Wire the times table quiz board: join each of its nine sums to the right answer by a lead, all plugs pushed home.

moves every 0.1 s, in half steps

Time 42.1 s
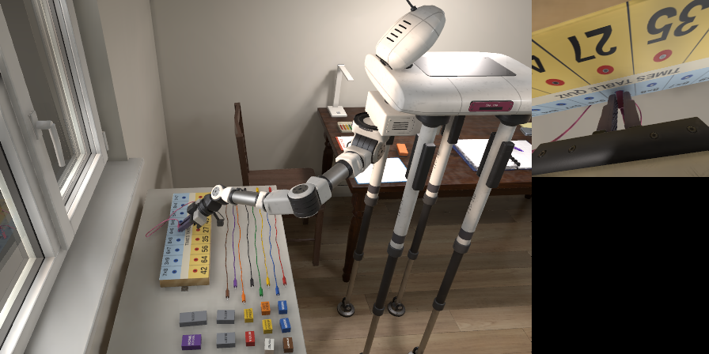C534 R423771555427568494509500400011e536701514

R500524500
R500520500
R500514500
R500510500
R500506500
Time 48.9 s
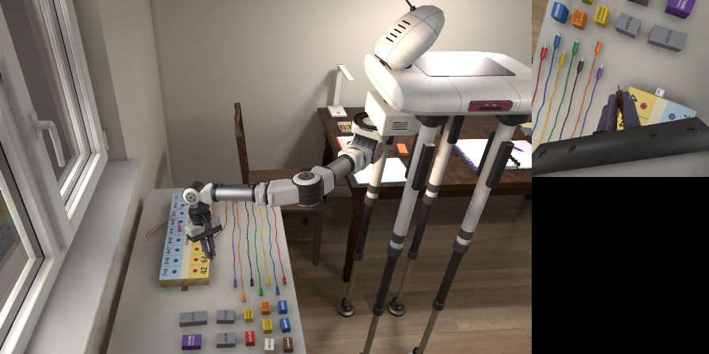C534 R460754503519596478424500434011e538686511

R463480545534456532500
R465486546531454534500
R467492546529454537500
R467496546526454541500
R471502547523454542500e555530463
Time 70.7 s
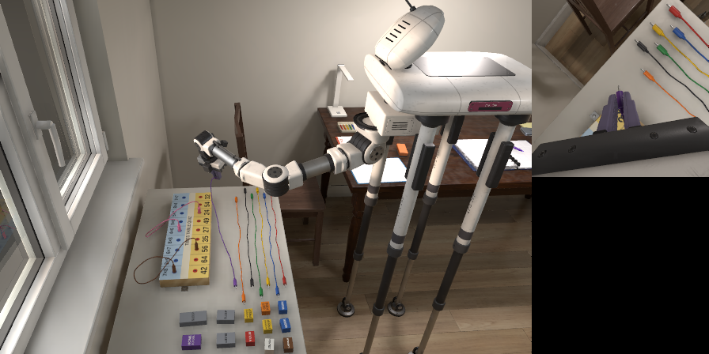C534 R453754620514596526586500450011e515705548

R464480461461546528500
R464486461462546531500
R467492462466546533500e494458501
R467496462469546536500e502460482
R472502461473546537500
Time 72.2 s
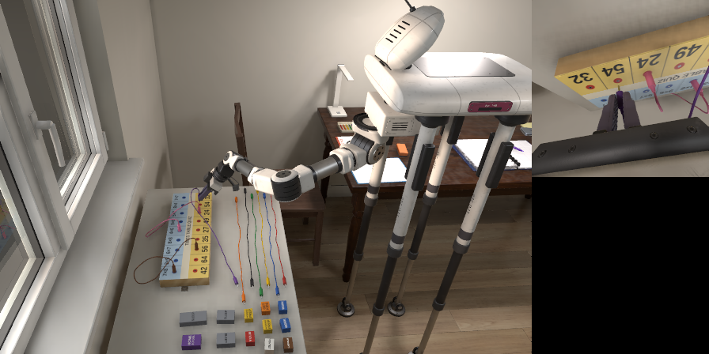C534 R437765598438578495508500400011e523697529

hold
hold
hold
hold
hold
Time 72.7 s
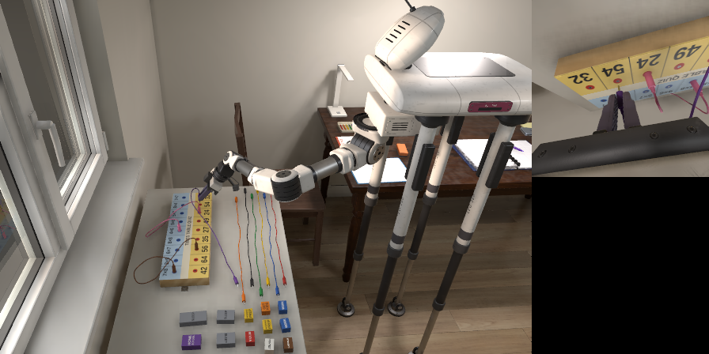C534 R437765598438579495508500400011e523697529

hold
hold
hold
hold
R500504500
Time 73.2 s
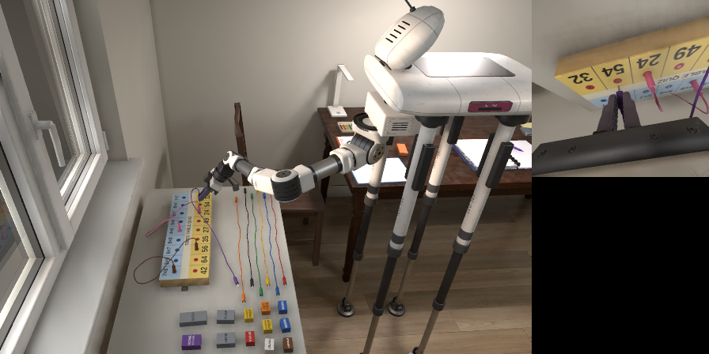C534 R437765598438579495508500400011e523697529

R500508500
R500512500498500502500
R500512500
R500512500
R500512500
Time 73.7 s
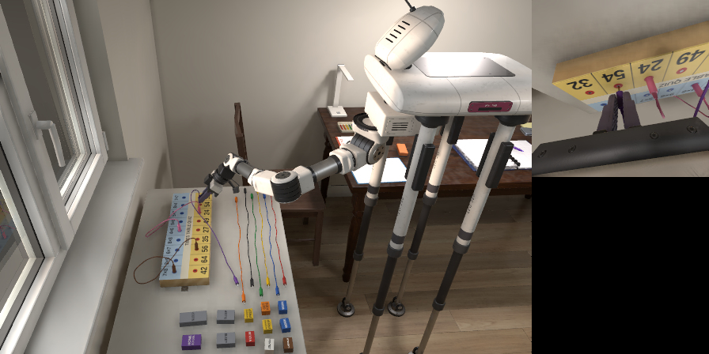C534 R437768598438578494508499400011e523699530

R500512500
R500512500
R500516500
R500518500500500498500
R500518500e500502502
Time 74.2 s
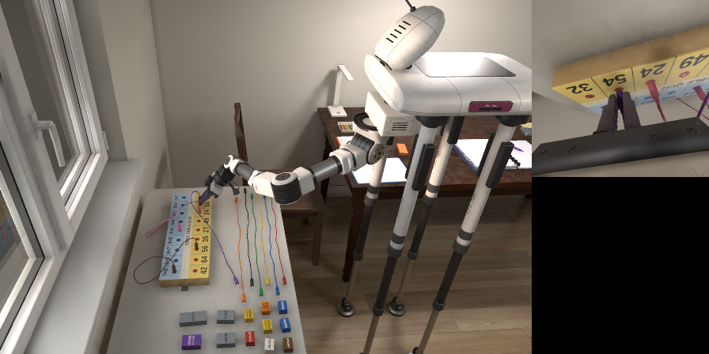C534 R437770598437578494509499400011e523701530

R500520500
R500524500
hold
R500512500
R500502500500500498500
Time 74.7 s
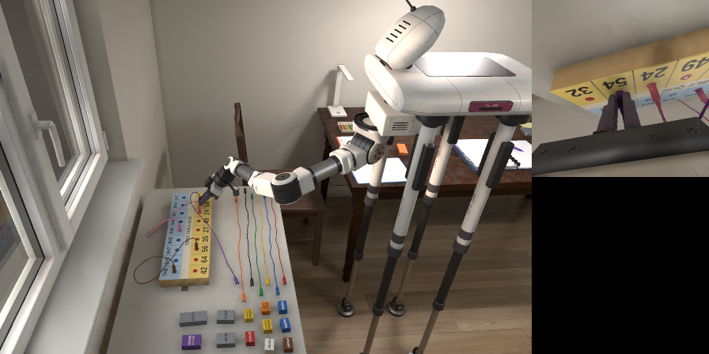C534 R437771598437578494508499400011e523701530

hold
hold
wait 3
R500502500500500498515
hold
hold
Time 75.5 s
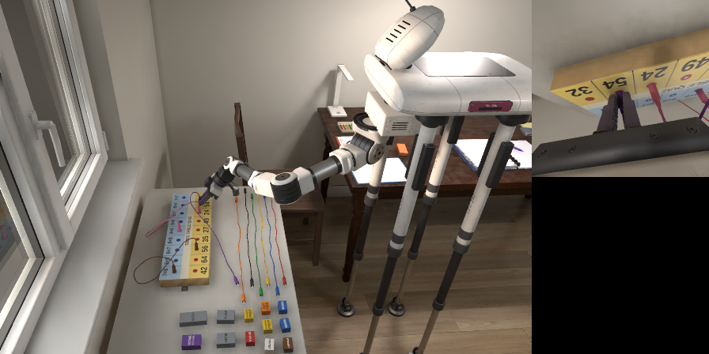C534 R437771598438578494508499400011e523701530

hold
hold
hold
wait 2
R520472500
R540444497498502498500
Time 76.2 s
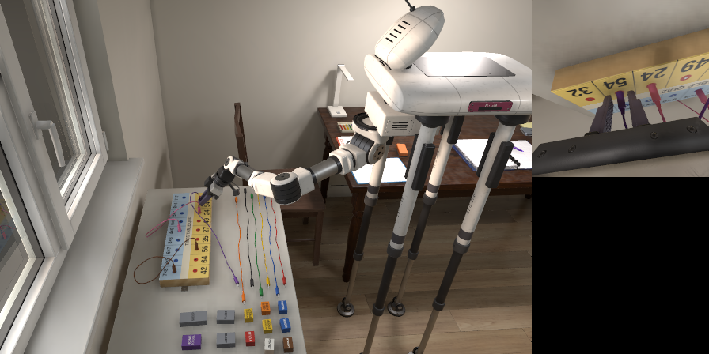C534 R438770598438578494508499400026e523700529

R555426482500518482500e525436452
R559426464498536463500
R557434445496546454500
R553450436492548451500
R546462422489548450500
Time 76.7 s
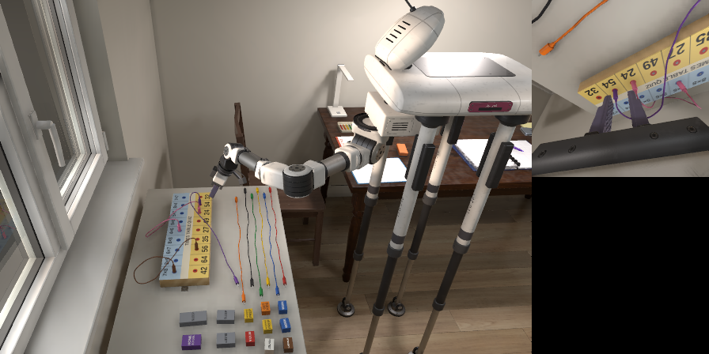C534 R453753588464593506479498402026e532683517

R544470413484550451500
R544480403480550452500
R542488395475550456500e504474499
R540494386473550457500e499470506
R540500378468550460500e496474507
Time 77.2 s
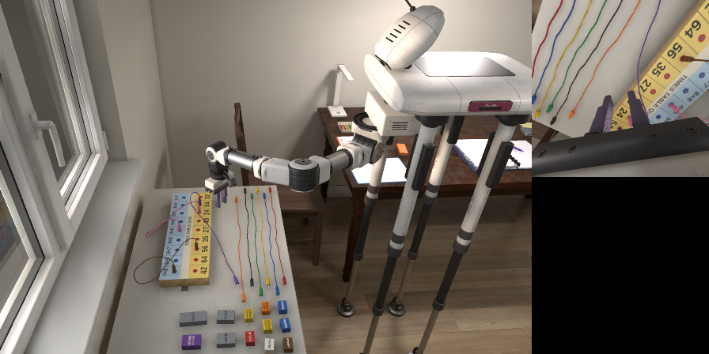C534 R465748563505600495438499422026e534676515

R539510371463550463500e499482504
R536516367460548467500e502480502
R535526362457548472500e507482497
R533532360456548476500e512484492
R532544364457546480500e513494489
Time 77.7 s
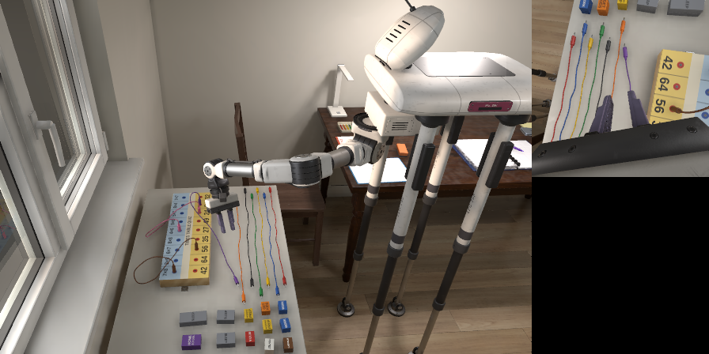C534 R474753529521587455410499455026e536671514

R529552369456544484500e511504488
R527566381457542488500e509516488
R523576397461540491500e502528492
R516576430473530494500e499540494
R507566461482518498500e505558489
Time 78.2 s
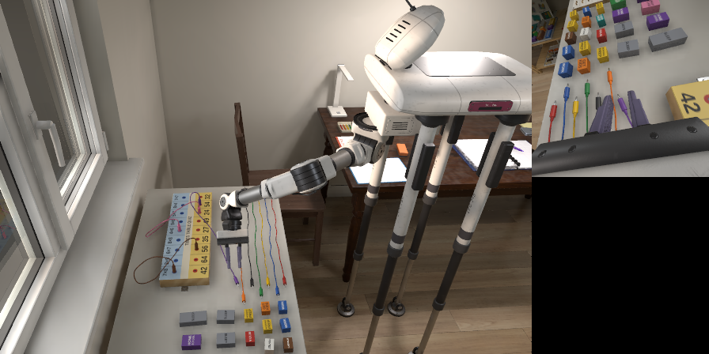C534 R481770501509565424401500488026e538677512

R502540484e504544493
R501514494e500520498
Re500500500
hold
R500502500500500500493
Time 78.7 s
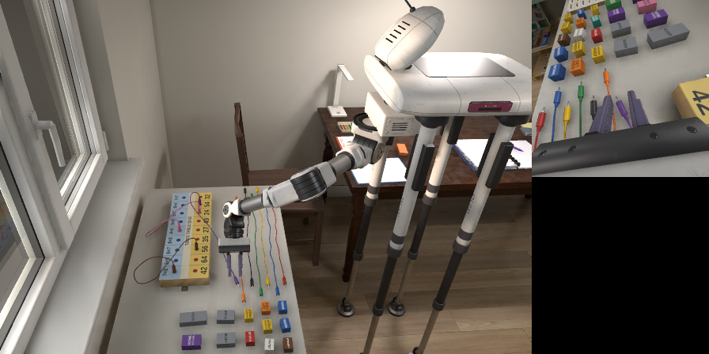C534 R481775499506562421400500492026e538682511

R502504502500494500500
R503502505500486500500
R503502505500478500500
R503502503500474500500
R503506503500474498500
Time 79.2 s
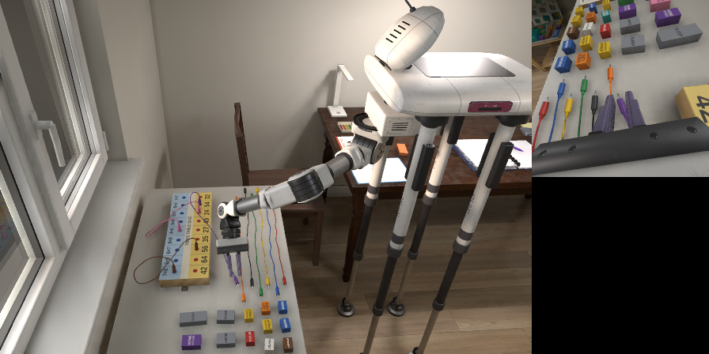C534 R482775500517562423402500478019e536685512

R502508502500476500500
R502514502500482500500
R502522500500486500500
R500526500
R500524500
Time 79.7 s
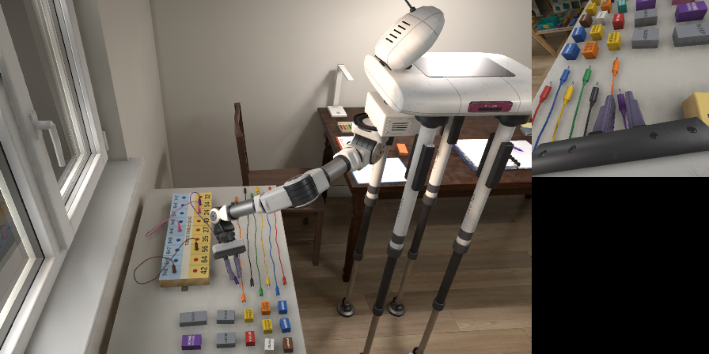C534 R482780500529562427407500463019e533692515

R500516500
hold
hold
R500500500500500500482
hold
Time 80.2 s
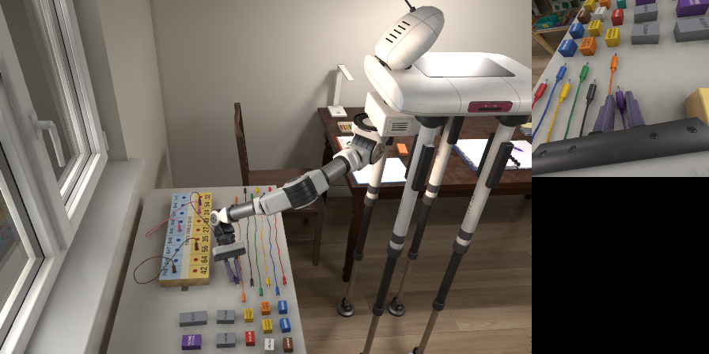C534 R482782500529562427407500463019e533693516

hold
hold
hold
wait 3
R492468507
R484432517
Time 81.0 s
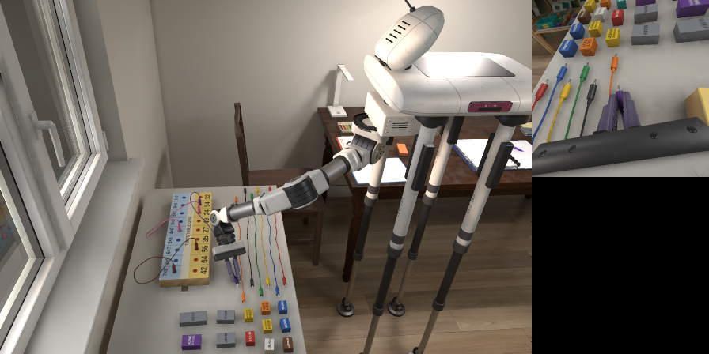C534 R482780501529562427407500463011e533692516

R477402528503494503500
R473386537509490504500e497430505
R468378542513486505500e493430511
R465376547515482505500e489426522
R462380551517480508500e487424530
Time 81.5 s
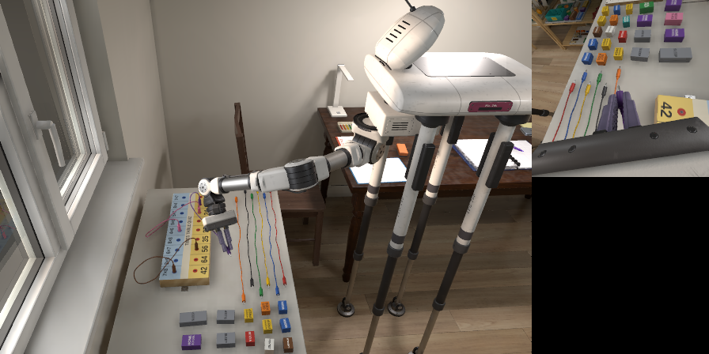C534 R474751510533569435411500455011e532675517

R457380554518480510500e487436532
R454384557520478513500e485454531
R452386557522474513500e482462537
R448388560521472515500
R444392565522472519500
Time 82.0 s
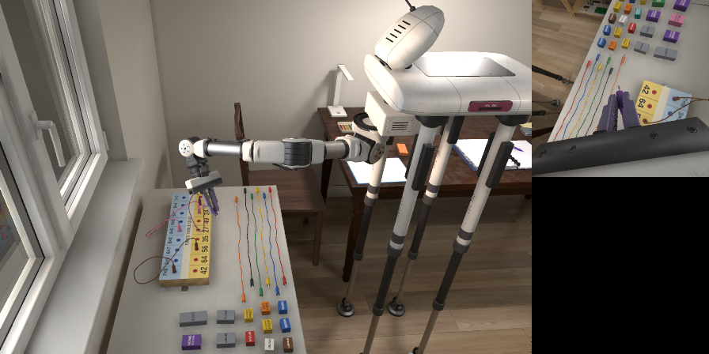C534 R462720525535583457423500437011e528662527

R445394572523468524500
R448398577526464528500e484468546
R451410581528458533500e492468535
R449426581526456539500e500472520
R438452576525454543500
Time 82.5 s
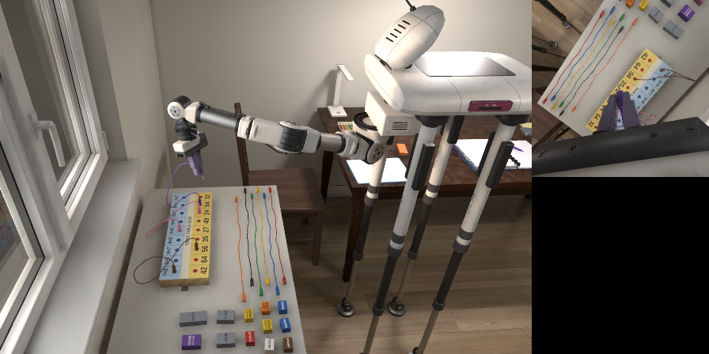C534 R448695546519597487448499414011e524655537

R423476569523456544500
R407506559521456546500
R396532551516458549500
R397558541510460547500
R404580534506464546500
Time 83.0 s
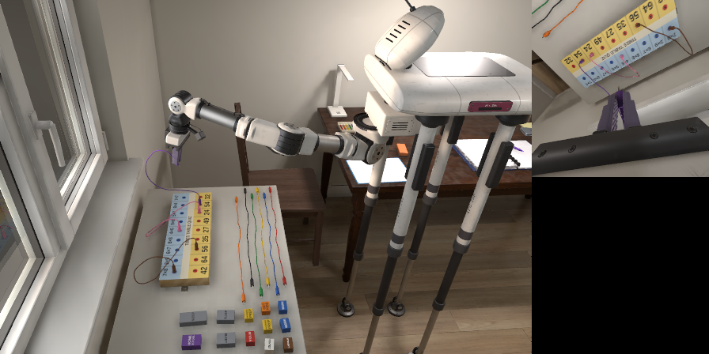C534 R425698560480598503486500401011e522659538

R426604529505468544500e503546466
R453620526503472544500e512544454
R480630524500480539500e517548451
R499636522499488533500e516552456
R513640517500496527500e515552462
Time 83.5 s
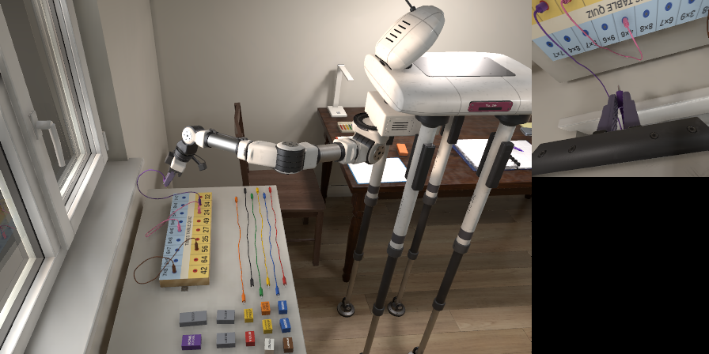C534 R413728567447585495509500400011e524671529

R524638512499500522500e513552468
R531632509e509560477
R533624507e505562487
R530602505e504552491
R524574501500500502500
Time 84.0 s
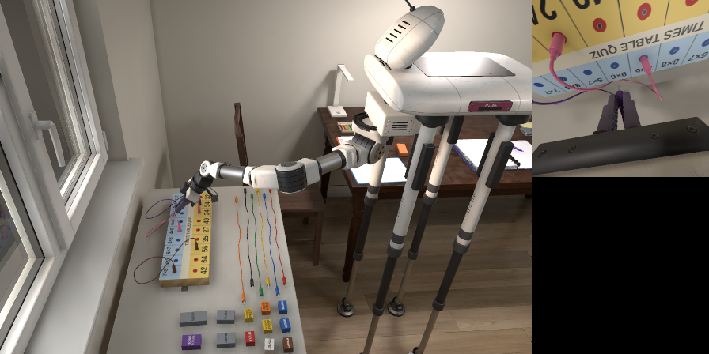C534 R420760569439579495509500400011e526686524

R514538501
R506514501500500500500
hold
hold
hold
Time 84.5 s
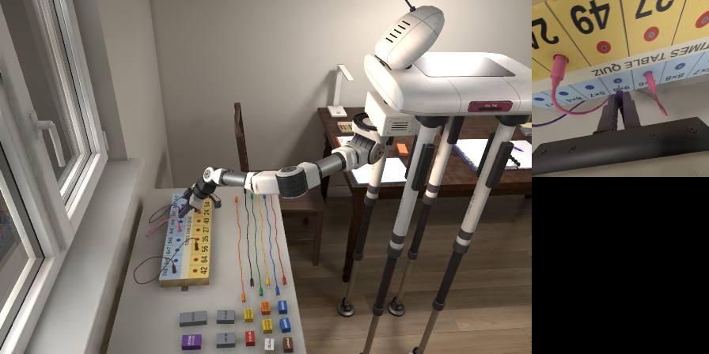C534 R422765569439579495509500400011e526689523

hold
hold
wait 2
R502504500502500502500
R502510500501500504500
R500512500
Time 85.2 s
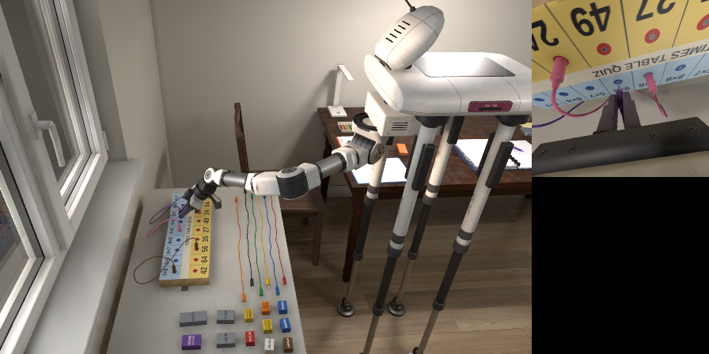C534 R422766569437578495509500400011e527690523

R500512500
R500512500e497500503
R500512500
R500512500
R500514500
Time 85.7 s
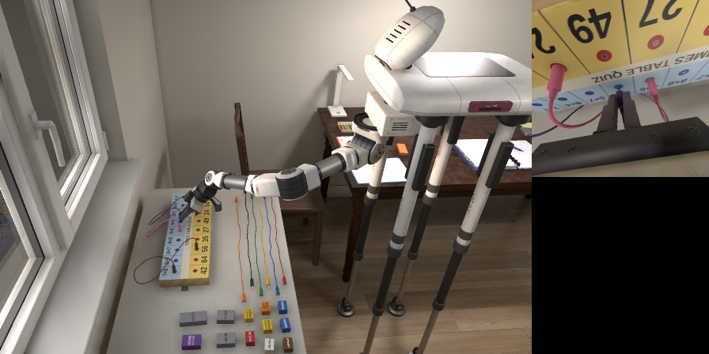C534 R422769569437577495509500400011e527691523

R502518500
R500518500
R502518500
R500522500
R500524500
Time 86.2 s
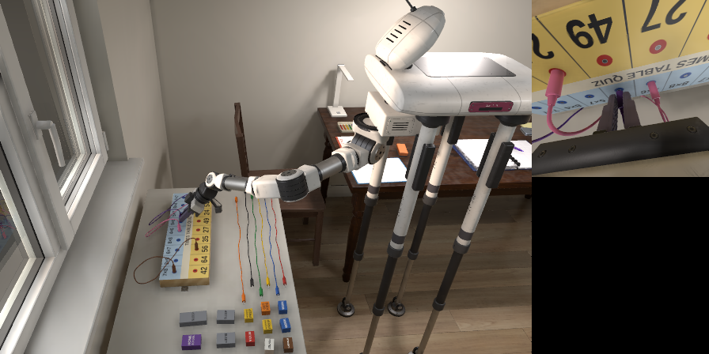C534 R422770569436577495509500400011e527693523

R500518500
R502506500
R502502500
R502500500
hold
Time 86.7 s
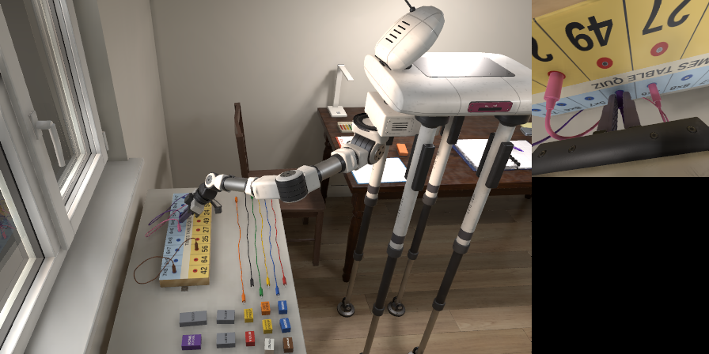C534 R422771569437577495509500400011e527693523

hold
R502500500500500498515
hold
hold
R502498500500500500500
R500498500
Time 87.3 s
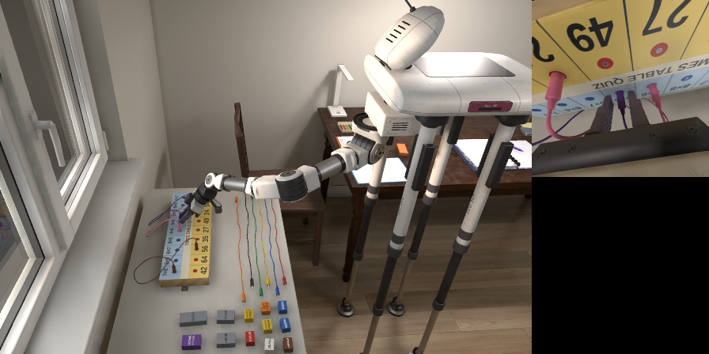C534 R422771569437578495509500400026e527693523

hold
hold
hold
R521474498e509474486
R542446497499504496500
R559426482498518481500
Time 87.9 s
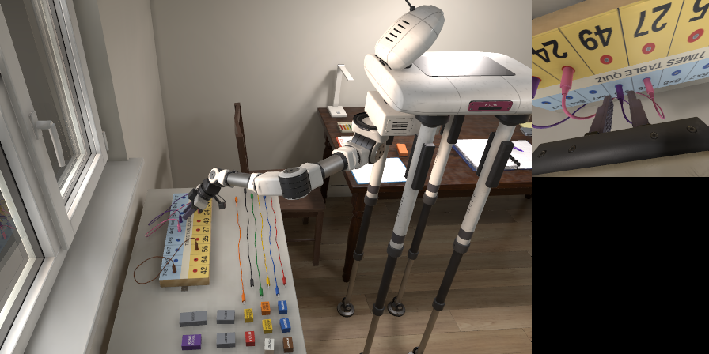C534 R427764569439579496506500400026e529688520

R569426468498534465500
R568436454496544454500
R566448445492548451500
R564462434489550450500
R566470427487550450500
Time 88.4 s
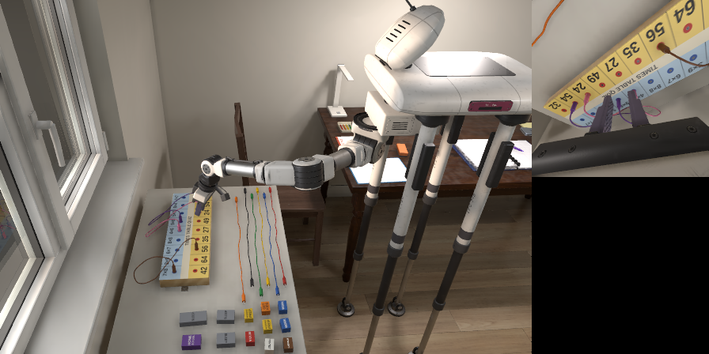C534 R443751557472596507471498404026e537673513

R565480418482550453500
R565486410475548456500e496482507
R567494402471548457500e495476511
R566500396468550460500e498478508
R568510388465550464500e504482501
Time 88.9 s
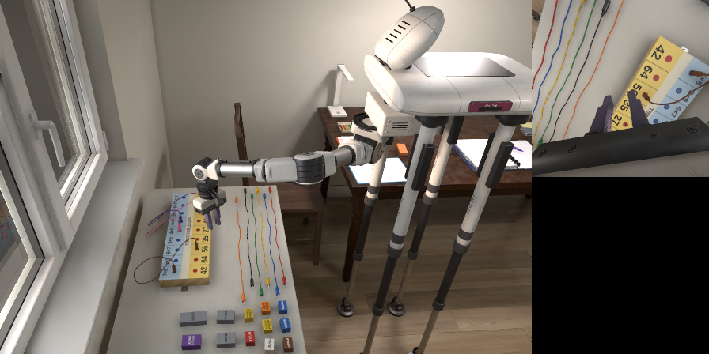C534 R462748531513598486429499429026e538669513

R569516382461548465500e509480498
R568524380458548470500e514482493
R566532379457548474500e519484488
R566542379456546478500e525498479
R563552385457544482500e529520470
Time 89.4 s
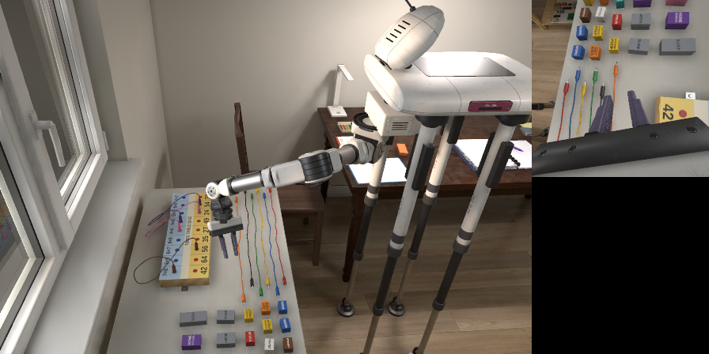C534 R480756500521580444406500465026e542666510

R556568396458544487500e533548462
R544578412461540491500e526562467
R530578441472528496500e520570474
R515566469484516498500e509562486
R507540487492508498500e506538493
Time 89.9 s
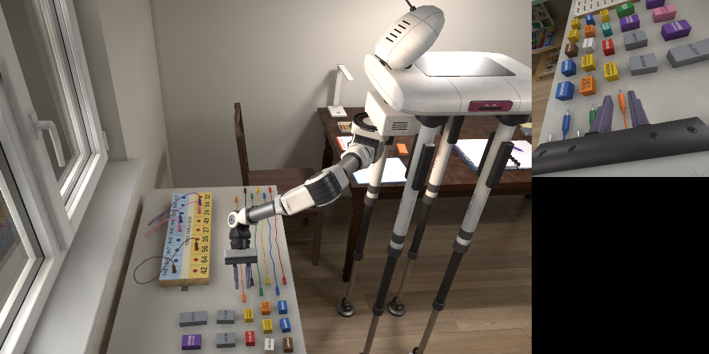C534 R489774483509562422401500489026e548680503

hold
hold
hold
R501512494500498500493e506520491
R502522490e515538489
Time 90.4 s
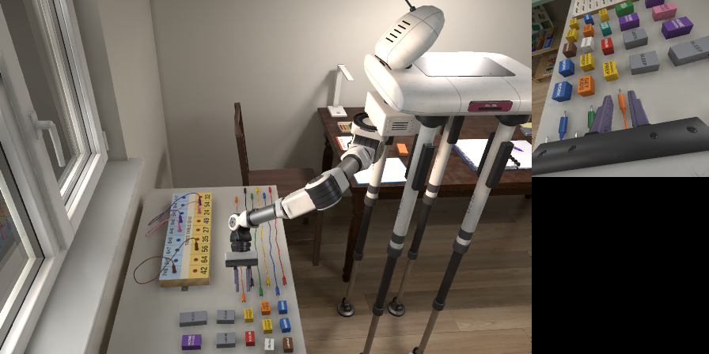C534 R489776483509561422401501489026e549683502

R502526490500498502500
R502524492500498502500
R503520497
R500516498
R500510500
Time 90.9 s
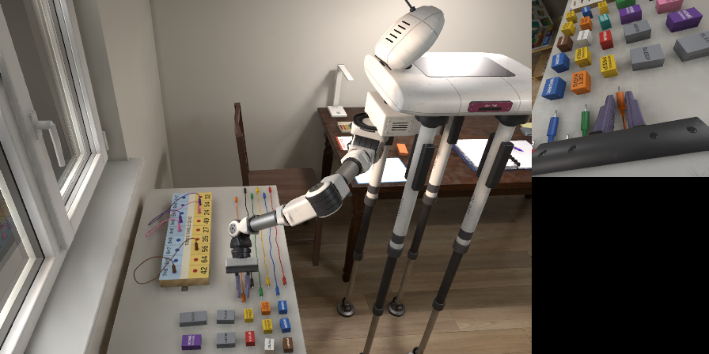C534 R490781481509561422401500488019e550689502

hold
hold
R500500500500500500482
hold
hold
hold
